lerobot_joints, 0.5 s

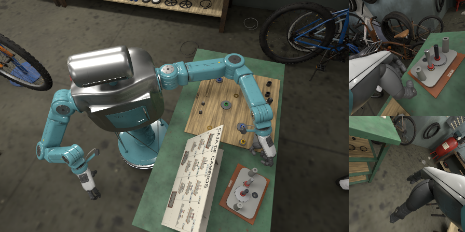R joints 31 42 -22 144 31 -107 48, 425 -226 17, -10 0 -100, 100 0 -10, 96, tips 15 -12 123, 21 106 124, 4 106 125. L joints 107 89 -88 96 82 -56 38, 549 516 127, 10 -24 -97, -92 -40 0, 17, tips 17 -25 106, 17 -69 107, 7 -43 74. Torso joints 170. Base. Camera 740 138 1026, -49 8 -87, 26 96 -6
{"right_j1.pos": 31.1, "right_j2.pos": 41.8, "right_j3.pos": -22.4, "right_j4.pos": 143.8, "right_j5.pos": 31.1, "right_j6.pos": -106.9, "right_j7.pos": 47.6, "right_grip.pos": 100, "right_thumb_x.pos": 15.0, "right_thumb_y.pos": -12.0, "right_thumb_z.pos": 123.1, "right_index_x.pos": 21.2, "right_index_y.pos": 105.6, "right_index_z.pos": 124.3, "right_middle_x.pos": 4.0, "right_middle_y.pos": 106.3, "right_middle_z.pos": 125.3, "left_j1.pos": 107.5, "left_j2.pos": 88.8, "left_j3.pos": -87.7, "left_j4.pos": 96.2, "left_j5.pos": 81.6, "left_j6.pos": -56.1, "left_j7.pos": 38.3, "left_grip.pos": 18, "left_thumb_x.pos": 17.0, "left_thumb_y.pos": -24.5, "left_thumb_z.pos": 106.4, "left_index_x.pos": 17.5, "left_index_y.pos": -69.3, "left_index_z.pos": 107.4, "left_middle_x.pos": 6.5, "left_middle_y.pos": -43.4, "left_middle_z.pos": 74.0, "t1.pos": 169.6, "forward.pos": 0.0, "left.pos": 0.0, "turn_left.pos": 0.0}

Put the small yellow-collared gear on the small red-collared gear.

{"right_j1.pos": 31.1, "right_j2.pos": 41.8, "right_j3.pos": -22.5, "right_j4.pos": 143.7, "right_j5.pos": 30.9, "right_j6.pos": -106.8, "right_j7.pos": 47.5, "right_grip.pos": 100, "right_thumb_x.pos": 15.0, "right_thumb_y.pos": -12.0, "right_thumb_z.pos": 123.1, "right_index_x.pos": 21.2, "right_index_y.pos": 105.6, "right_index_z.pos": 124.3, "right_middle_x.pos": 4.0, "right_middle_y.pos": 106.3, "right_middle_z.pos": 125.3, "left_j1.pos": 106.7, "left_j2.pos": 107.2, "left_j3.pos": -96.7, "left_j4.pos": 103.4, "left_j5.pos": 99.4, "left_j6.pos": -45.3, "left_j7.pos": 13.2, "left_grip.pos": 18, "left_thumb_x.pos": 17.1, "left_thumb_y.pos": -24.4, "left_thumb_z.pos": 106.4, "left_index_x.pos": 17.5, "left_index_y.pos": -69.4, "left_index_z.pos": 107.3, "left_middle_x.pos": 6.5, "left_middle_y.pos": -43.8, "left_middle_z.pos": 73.3, "t1.pos": 170.2, "forward.pos": 0.0, "left.pos": -0.1, "turn_left.pos": 0.0}
